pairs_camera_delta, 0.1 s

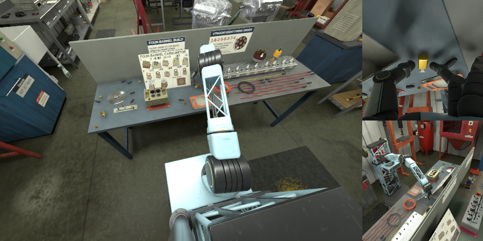R 151 -339 1134, -16 80 58, 89 37 -26, 35, tips 0 -31 176, 30 123 158, 0 28 178, -30 122 159. Base. Camera 1614, 0 -55 -83

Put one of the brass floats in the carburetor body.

position x=+0 y=+2 z=+4 rotation rx=+0.1 ry=+0.1 rz=+0.0 grip=-1 thumb thumb_x=+0 thumb_y=+0 thumb_z=+0 index index_x=+0 index_y=+1 index_z=-1 middle middle_x=+0 middle_y=+0 middle_z=+0 ring ring_x=+0 ring_y=+3 ring_z=-2 | base forward=+0 left=+0 turn_left=+0.0
